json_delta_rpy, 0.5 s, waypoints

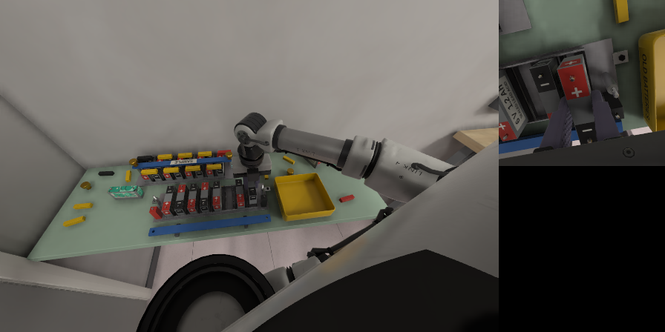R 525 -194 81, -1 0 -100, -35 -94 0, 24. Base. Head -28 48. Camera 240 -37 544, 59 -31 -75, -47 -88 0

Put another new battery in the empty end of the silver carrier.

{"arm": {"position": {"x": -0.1, "y": -0.1, "z": -19.6}, "grip": 0.01}, "base": {"forward": -0.1, "left": 0.3, "turn_left": 0.0}}
